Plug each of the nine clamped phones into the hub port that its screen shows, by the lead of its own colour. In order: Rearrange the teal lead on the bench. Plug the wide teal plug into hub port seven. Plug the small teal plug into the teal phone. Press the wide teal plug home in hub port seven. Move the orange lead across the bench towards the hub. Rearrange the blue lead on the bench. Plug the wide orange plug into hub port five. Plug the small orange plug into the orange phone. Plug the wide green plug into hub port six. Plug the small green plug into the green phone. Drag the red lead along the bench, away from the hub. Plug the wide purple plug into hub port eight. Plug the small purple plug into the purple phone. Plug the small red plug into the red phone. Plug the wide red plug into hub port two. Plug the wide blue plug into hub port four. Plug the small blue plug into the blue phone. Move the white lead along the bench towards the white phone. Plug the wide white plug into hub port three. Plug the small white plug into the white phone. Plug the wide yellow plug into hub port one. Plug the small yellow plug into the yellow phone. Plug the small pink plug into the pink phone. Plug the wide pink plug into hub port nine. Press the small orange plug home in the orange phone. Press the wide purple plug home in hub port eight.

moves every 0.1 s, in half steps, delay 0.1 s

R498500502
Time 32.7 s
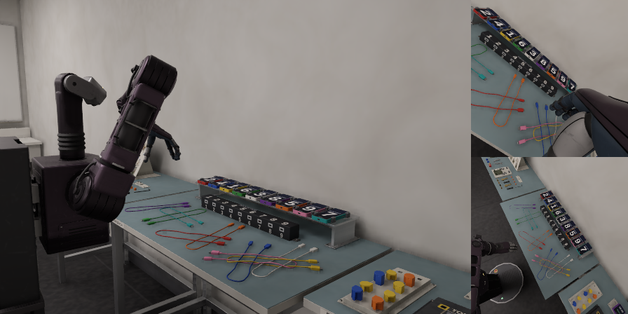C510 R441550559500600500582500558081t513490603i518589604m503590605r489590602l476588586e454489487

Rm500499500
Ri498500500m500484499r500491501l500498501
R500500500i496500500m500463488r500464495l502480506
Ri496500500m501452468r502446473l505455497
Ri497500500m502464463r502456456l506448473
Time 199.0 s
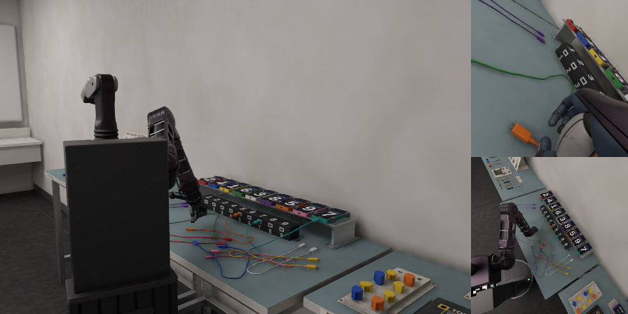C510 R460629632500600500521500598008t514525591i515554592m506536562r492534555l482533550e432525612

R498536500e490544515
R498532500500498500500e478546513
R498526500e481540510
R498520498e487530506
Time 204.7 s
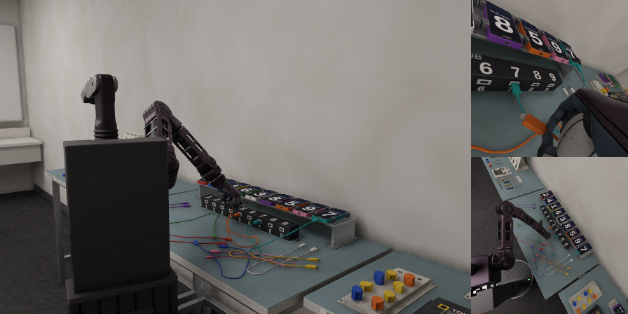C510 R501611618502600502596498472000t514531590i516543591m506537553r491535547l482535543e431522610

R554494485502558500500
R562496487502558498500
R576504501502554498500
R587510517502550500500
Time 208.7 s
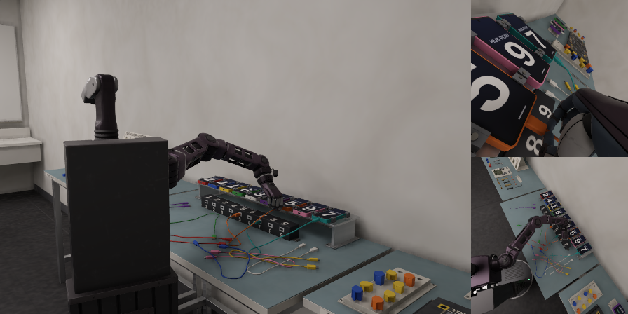C510 R541615629501600501553500415000t513532590i516546591m506537557r492534550l482534545e471549615

R456462480500530500500t501492501i498509501m500500502r500500502
R429474467500550500500t500496501i499503501m499500502r500500502l500500502
R412496459500564502500t500499500l500500501e467476504
R405510456500570502500i500499500r500500502l500500501e478468499
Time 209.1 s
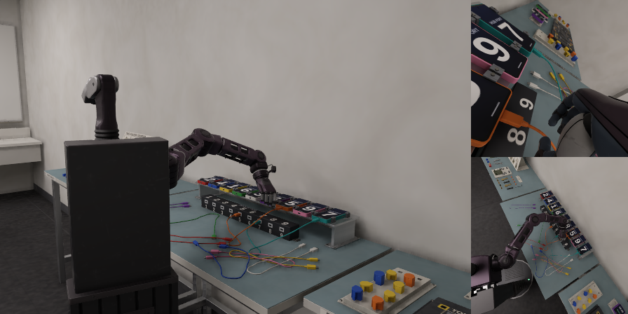C510 R530610624501600501527501404009t515524591i514555592m505536561r492534553l482533549e464543617

R405512456500570502500t500501500e491454491
R403510454500572502500e500444484
R407510456500570502500e504448482
R415508467500570502500e517452478
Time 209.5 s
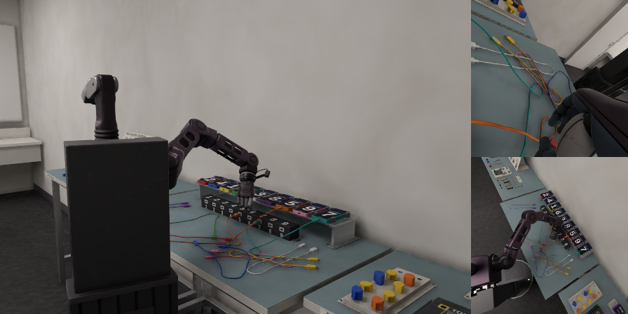C510 R510612615501600501476502403008t515525591i514555592m505536562r492534555l482533550e461531614

R426506481500572502500e534456472
R436504494500574502500e544462469
R445502505500572504500e544470471
R450500512500570504500e537476474
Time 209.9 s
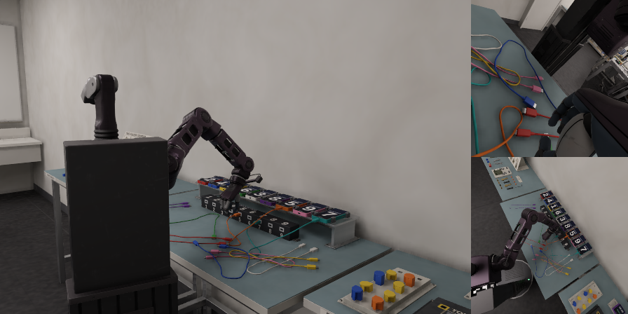C510 R495614612501600501430501428008t515525591i514555592m505536562r492534555l482533550e468522608

R454500514500572502500e523482481
R456502515500572500500e510484485
R458508515500568500500
R462528513500562502500
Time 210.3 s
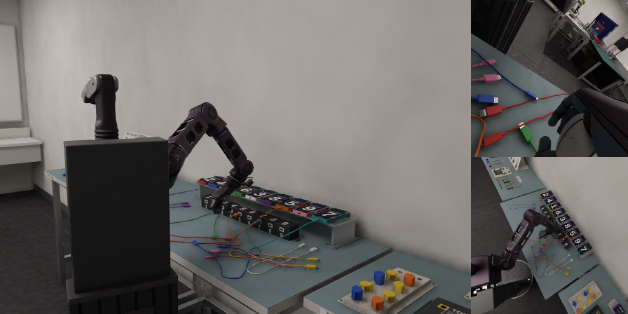C510 R485614615501600500404501474008t515525591i514555592m505536562r492534555l482533550e471519605

R468550512500552502500e513522508
R481562506502530500500e516540516
R494562501e520544515
R498540498
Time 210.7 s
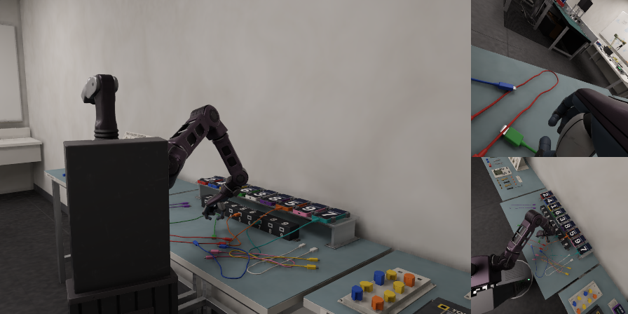C510 R480625617500600500400500504008t515525591i514555592m505536562r492534555l482533550e474525607

R500512498500500500500
hold
hold
R496514498
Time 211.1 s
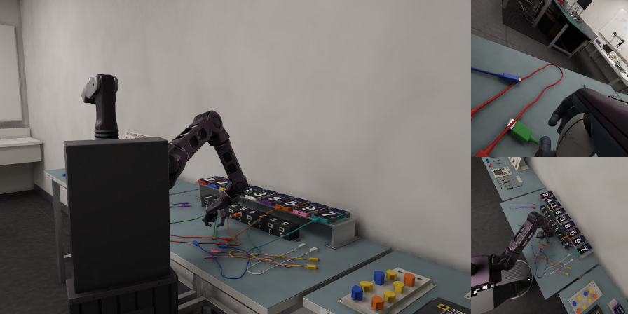C510 R480628617500600500400500504008t515525591i514555592m505536562r492534555l482533550e475527607

R497530496500498500500
R499536496
R498532498
R498526498
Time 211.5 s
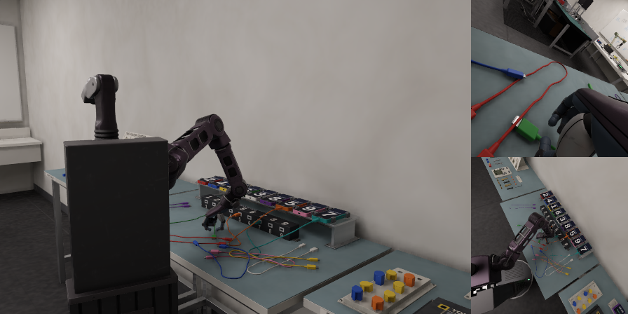C510 R480635617500600500400500504008t515525591i514555592m505536562r492534555l482533550e477532609

R498518498
R498510498
hold
hold
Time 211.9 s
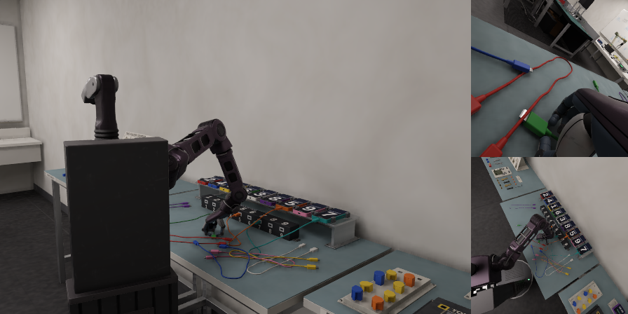C510 R480638617500600500400500503008t515525591i514555592m505536562r492534555l482533550e478534609

Rt500504500i501495500
hold
Ri501495500
Ri500495500
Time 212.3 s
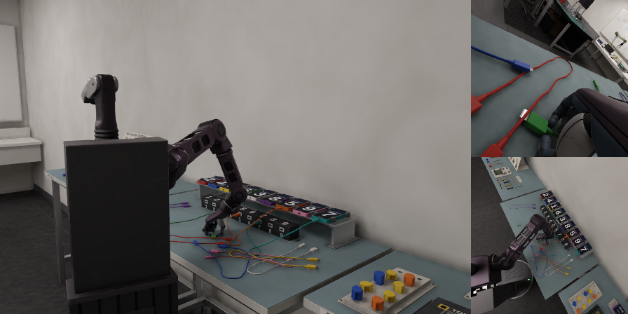C510 R480638617500600500400500503003t515528591i515551592m505536562r492534555l482533550e478534609

Ri500495500
Rt500502500i500495500
Rt500504499i501495499
hold
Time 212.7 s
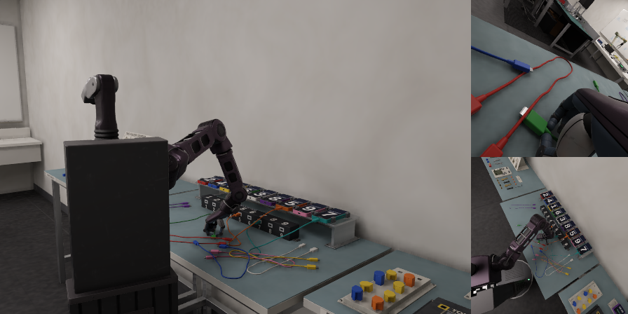C510 R480638617500600500400500503000t515529591i515546592m505536562r492534555l482533550e478534609

Rt500502498i500497498
Rt501508495i502491494m500500498r500500498l500501499
Rt502514492i503486491m501500497l501500498
Rt502515491i503486490r500500498
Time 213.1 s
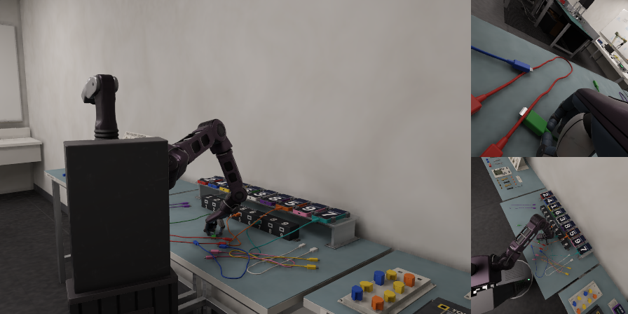C510 R480638617500600500400500503000t515531590i516544591m505536561r492534554l482533549e478534609

Rt502514492m500500497r500500498l501500498
R498500500m500500497r500500498l500500498
R498502500r500500498l500500498
R498502498m500500497r500500498l500500498
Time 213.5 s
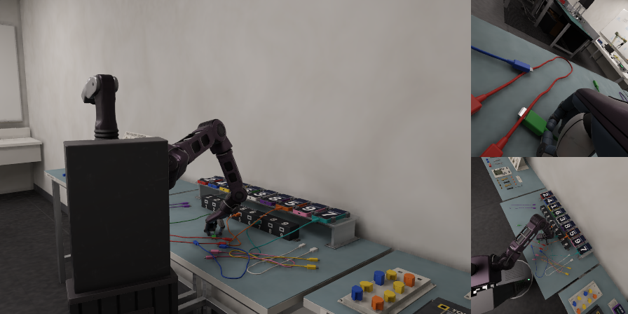C510 R480638617500600500400500503000t515531590i516544591m505536557r492534552l482533547e478535609

R498498498
R498488498m500500497r500500498l500501498
R498478498
R498468498
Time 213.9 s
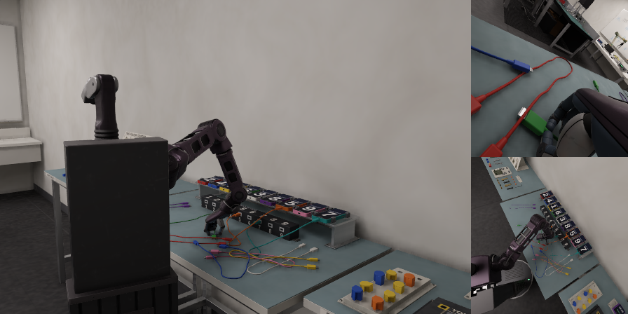C510 R480637617500600500400500503000t515531590i516544591m505536554r492534550l482533545e477533609

R498464500m500501499r500501498l500501499
R498466500
R498474498
R498484498
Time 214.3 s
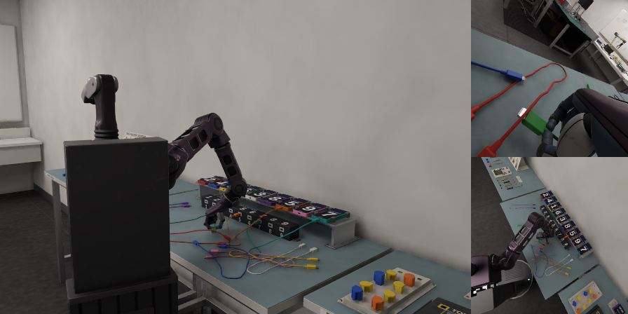C510 R480630617500600500400500504000t515531590i516544591m505537553r492535548l482534544e475527608

hold
Rm500501500r500501499l500501499
hold
R498492500
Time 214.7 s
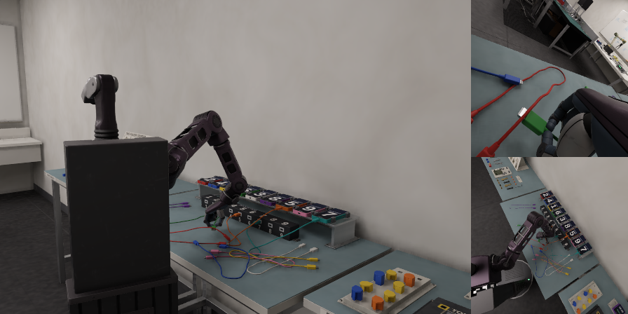C510 R480629617500600500400500503000t515531590i516544591m505538553r492535547l482535543e474527608

R500464500500496500500
R500438500500490500500
R502440502500474498500
R503458506500454498500
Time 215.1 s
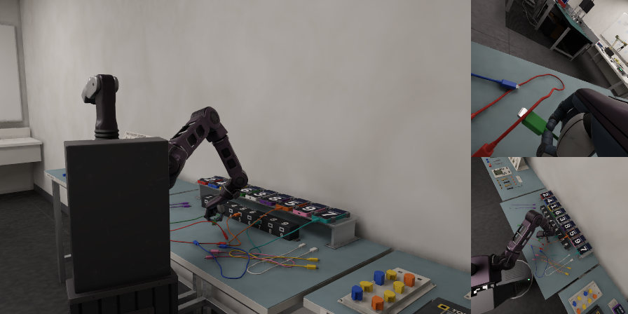C510 R480620617500600500400500498000t515531590i516544591m505538553r492536547l482536542e470521606

R507476509500444500500
R509486509500442500500
R509492509500442500500
R507496509500442500500
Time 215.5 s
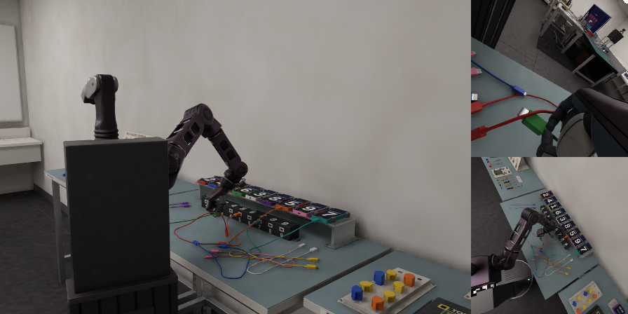C510 R482615619500600500409500458000t515531590i516544591m505538553r492536547l482536542e465522609

R505498507500442500500e487512510
R507498507500442498500
R507500507500442498500
R507502507500442500500
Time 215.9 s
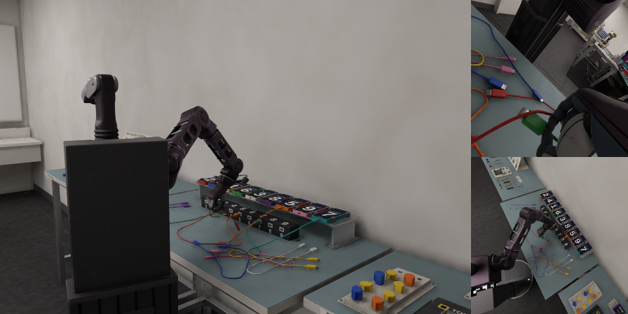C510 R484615621501600501435501424000t515531590i516544591m505538553r492536547l482536542e461524611

R507502509500444500500
R509502507500444498500
R511504507500442498500
R511506509500442498500
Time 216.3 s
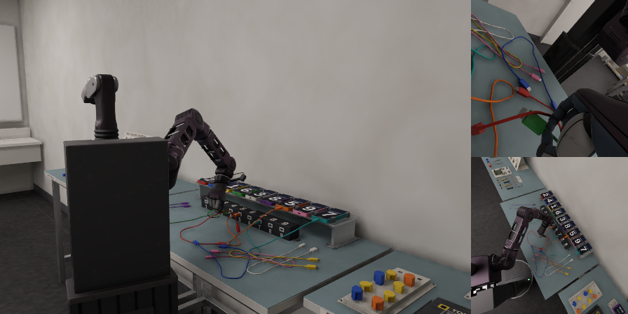C510 R486616623501600501473501404000t515531590i516544591m505538553r492536547l482536542e455526613

R511506511500442498500
R513506510500444498500e465510508
R515510512500444500500e452520510
R518514514500444500500e450528512
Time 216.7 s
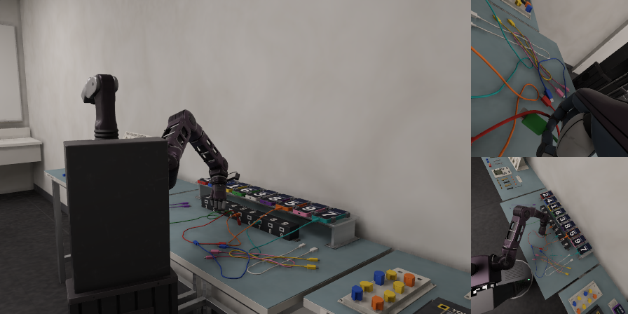C510 R489618626501600501515501401000t515531590i516544591m505538553r492536547l482536542e447529615

R528524522500444498500e466536514
R537534529500448498500e490540513
R542540535500462498500e510550515
R544540538500476500500e516558514
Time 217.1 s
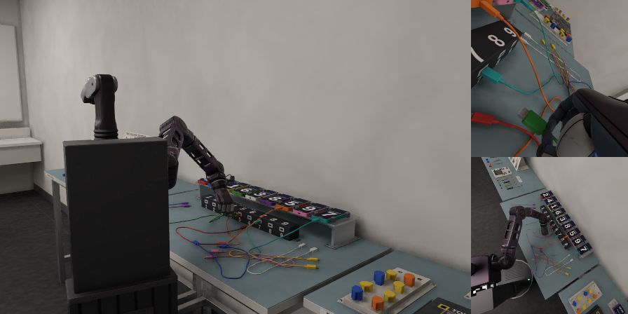C510 R495624631501600500552500415000t515531590i516544591m505538553r492536547l482536542e444538618

R539530531502486500500e521552513
R531518524e521542509
R522508517502498498500e515532506
R513504510e510522503
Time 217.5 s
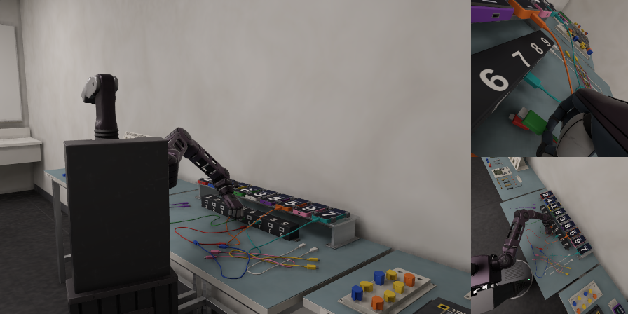C510 R503630638501600501559500420000t515531590i516544591m505538553r492536547l482536542e447547620

R505502505e508510501
Re502506500
hold
hold
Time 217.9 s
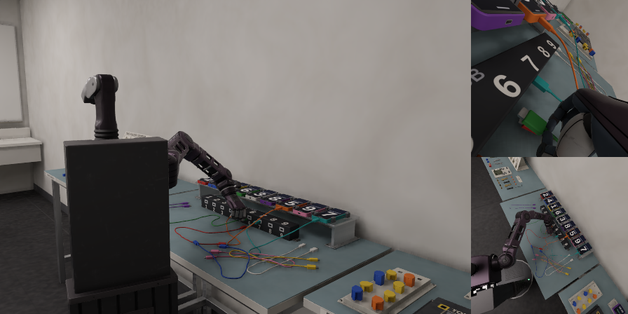C510 R505631639501600501560500420000t515531590i516544591m505538553r492536547l482536542e447548620

R502496498502496498500
R506496499502494498500
R506496501
R506498503
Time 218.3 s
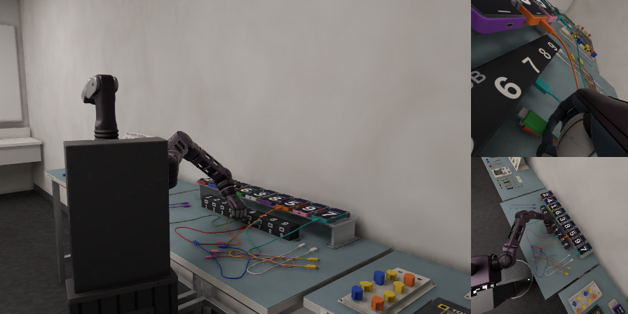C510 R506630640502600502562500421000t515531590i516544591m505538553r492536547l482536542e447548620

R506500503
R504500502
R504498502
R506498503
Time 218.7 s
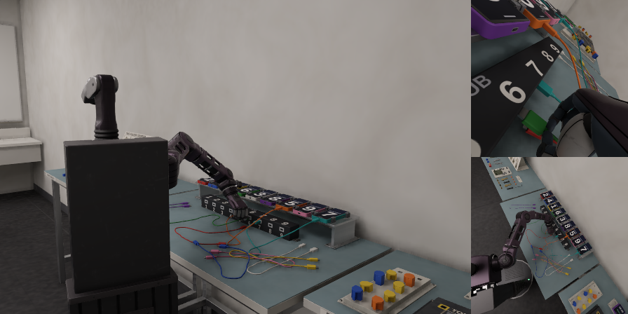C510 R507630641502600502562500421000t515531590i516544591m505538553r492536547l482536542e449549620

R506498503
R507498505
R507500507
R509502509
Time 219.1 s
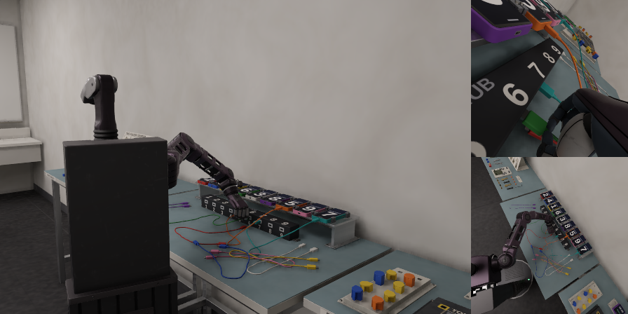C510 R508630641502600502561500421000t515531590i516544591m505538553r492536547l482536542e450550620

R511500511
R511500511
R510500513e502520502
R512500514
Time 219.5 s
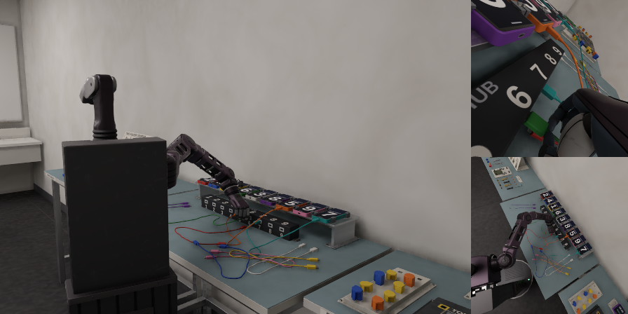C510 R508630642502600502561500421000t513532590i516544591m505538553r492536547l482536542e451552620

R512500514
hold
hold
hold
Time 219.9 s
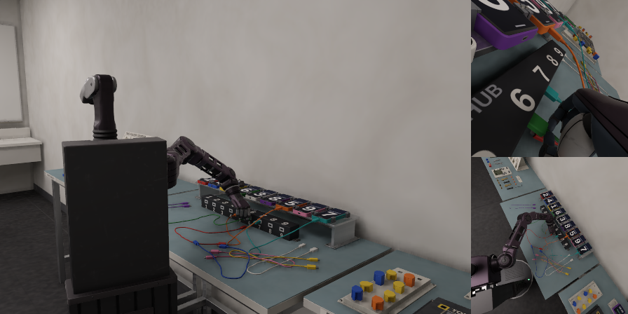C510 R509630643502600502561500421000t513532590i516544591m505538553r492536547l482536542e451553620

R500500502
R494498497t503509495i502491494m500499502r500499501l501499502
R494498497t502500499i500502498m500498506r500499503
R496492498t501494501i499509500m500500507r500498507l501498506
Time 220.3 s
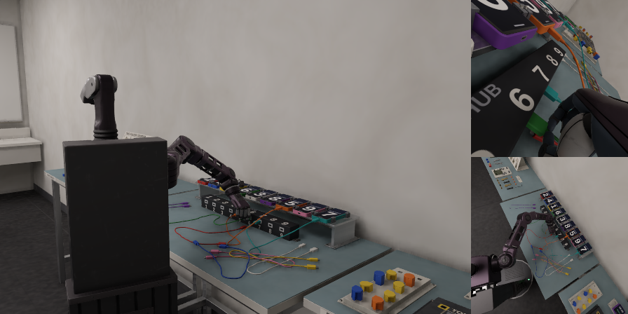C510 R509630643502600502561500421000t514532590i516544591m506537554r492535547l482535543e449552620

R496460498t501492501i499510500m500500507r500499505l500499504
R497426494500504500500t501492501i499509501
R491418479500524500500t500496501i499504501m500500503r500500502l500500501
R487430462500548500500t500499500i500500501l500500501
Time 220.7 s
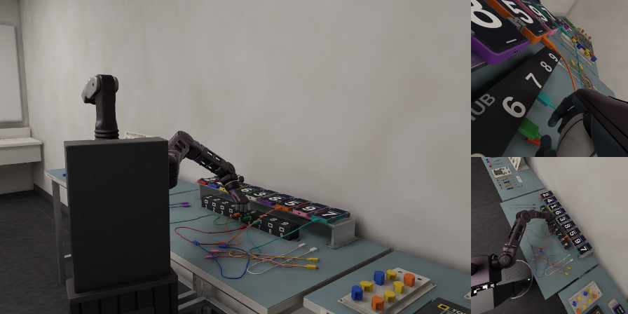C510 R508620642502600502559501419009t515524590i515555591m506537561r492534553l482534548e448543619

R484454452500562502500i500499500
R484478448500568502500t500501500r500500502l500500501
R485490446500568502500
R482494447502568502500l500499501e531478492
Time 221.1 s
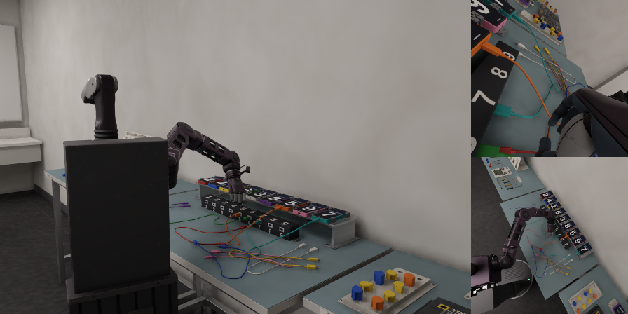C510 R505612632502600502517501401009t515524590i515554592m506537562r492534555l482533549e451538618

R482496447502568502500e548464484
R482498447500568502500e555460479
R484502448500568502500e553466476
R484502448500566502500e556464473
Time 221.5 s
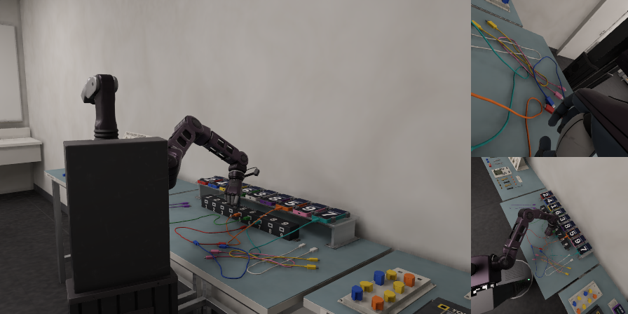C510 R502612621502600502467502406008t515525591i515554592m506537562r492534556l482533550e461530614

R484502448500566502500e563456461
R485504446500568502500e568456454
R485504446500568502500e553468460
R482504447500568500500e536474468
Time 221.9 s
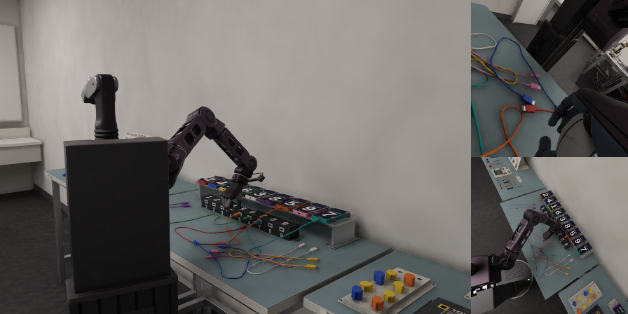C510 R499613610501600501425502433008t515525591i515554592m506537562r492534556l482533550e473521605

R482504447500568500500e529480473
R484506448500568502500
R484508448500568502500
R485510446500568500500
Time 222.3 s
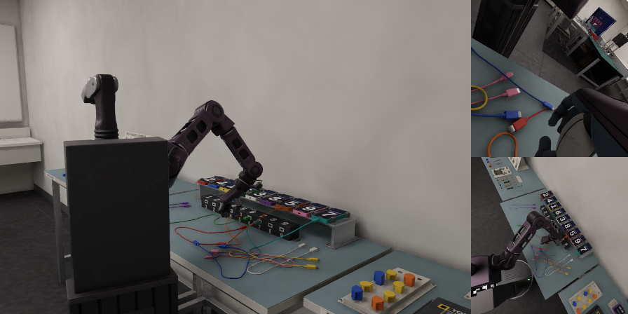C510 R495614599501600501402501479008t515525591i515554592m506537562r492534556l482533550e479517599

R484512448500566500500
R485514446500568502500e531500478
R485514446500566502500e533506480
R484514448500566500500
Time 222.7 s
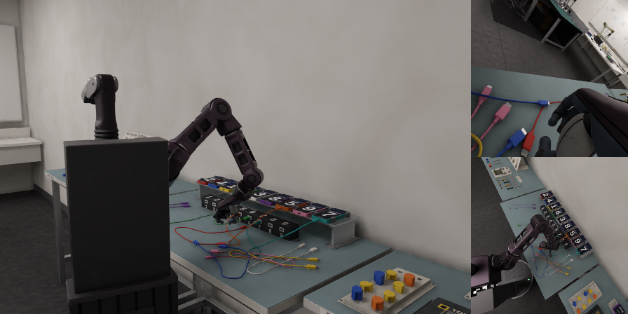C510 R492617587500600500404500529008t515525591i515554592m506537562r492534556l482533550e486516594

R484514450500564500500
R486514454500558500500
R487510462500548500500
R490508470498536500500
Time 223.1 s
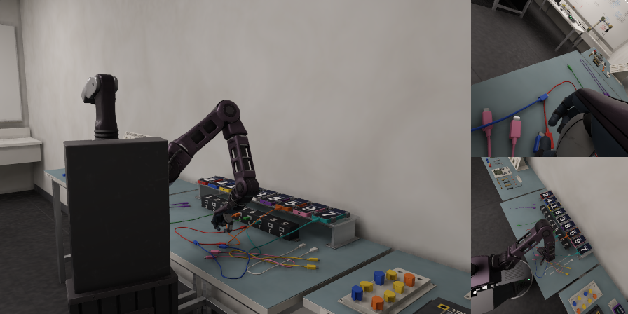C510 R490620577500600501427500568008t515525591i515554592m506537562r492534556l482533550e493519589

R494504483498520500500
hold
hold
hold
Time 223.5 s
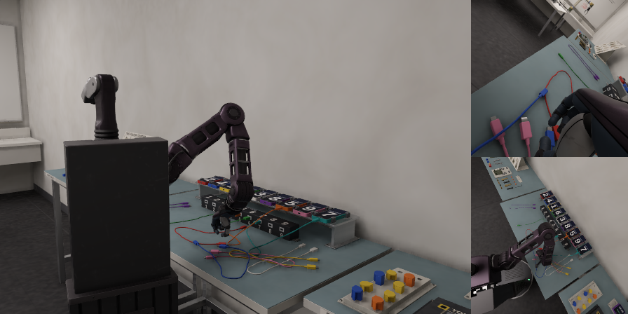C510 R489621574500600500436500577008t515525591i515554592m506537562r492534556l482533550e495520588

hold
R498500502
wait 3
B502501499
B507503497
B513506494
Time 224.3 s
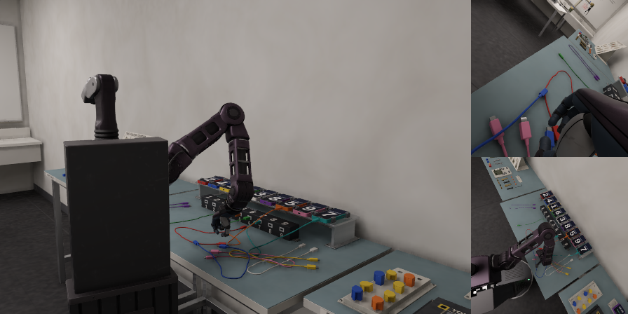C510 R489621574500600500436500577008t515525591i515554592m506537562r492534556l482533550e494520589

B521509490
B528512487
B535515484
B540518481
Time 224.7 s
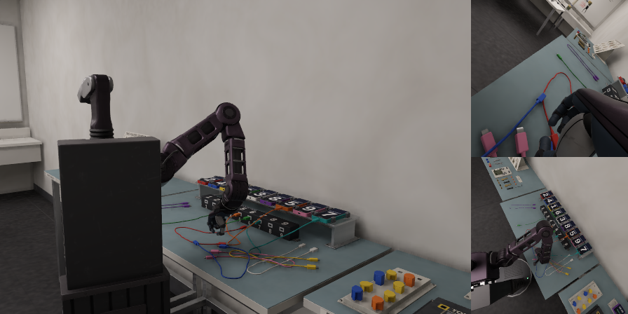C510 R482621579500600500439500579008t515525591i515554592m506537562r492534556l482533550e487520594

B546520478
B551522476
B555524475
R498500502 B559526473
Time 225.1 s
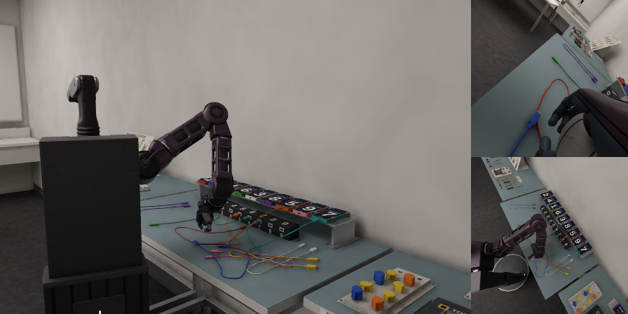C510 R470621589500600500444500583008t515525591i515554592m506537562r492534556l482533550e475520604

B562527471
B564527470
B567528469
B568528468
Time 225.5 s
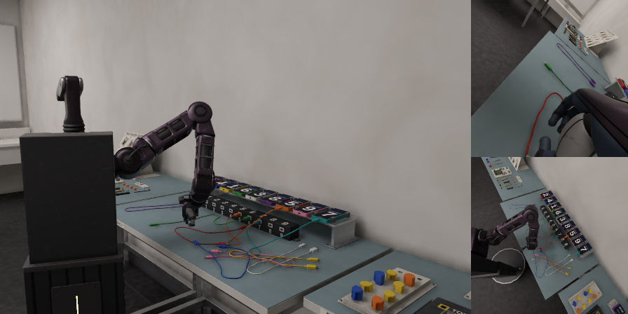C510 R454621603500600500451500587008t515525591i515554592m506537562r492534556l482533550e461520618

B567528468
B565527470
B564527470
B561526472
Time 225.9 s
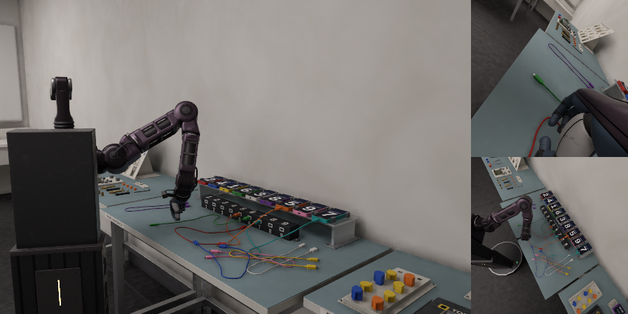C510 R439621620500600500460500592008t515525591i515554592m506537562r492534556l482533550e448520633

B558525473
B553523475
B548521477
B544519479
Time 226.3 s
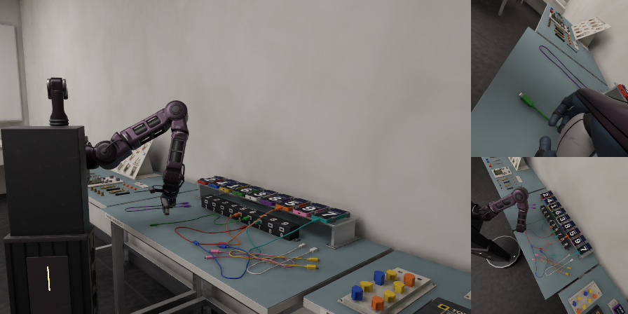C510 R428621635500600500467500594008t515525591i515554592m506537562r492534556l482533550e438520647

B537516482
B531514486
B525511489
B517508492
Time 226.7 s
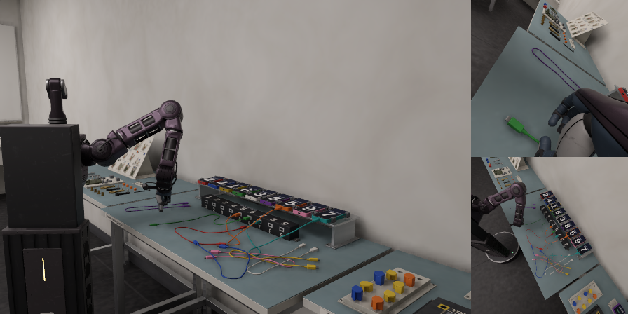C510 R422621645500600500472500596008t515525591i515554592m506537562r492534556l482533550e432520656

B510505495
hold
hold
hold
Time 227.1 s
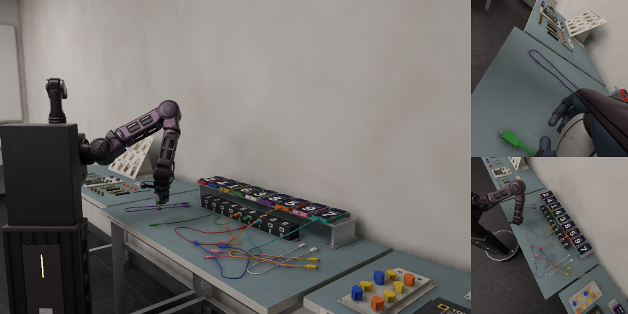C510 R420621647500600500473500596008t515525591i515554592m506537562r492534556l482533550e431520657

hold
hold
hold
hold
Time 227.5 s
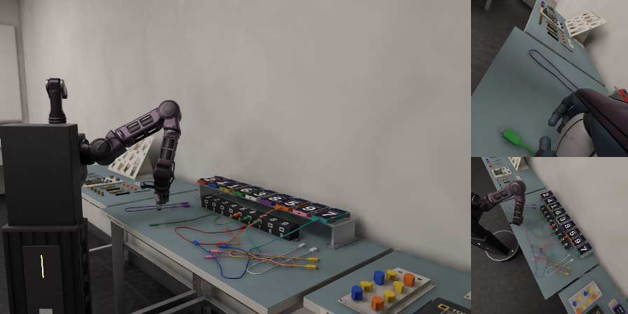C510 R420621647500600500473500596008t515525591i515554592m506537562r492534556l482533550e431520657

R498516500e510522503
R496536501e522542505
R496548501e527548495
R496552500
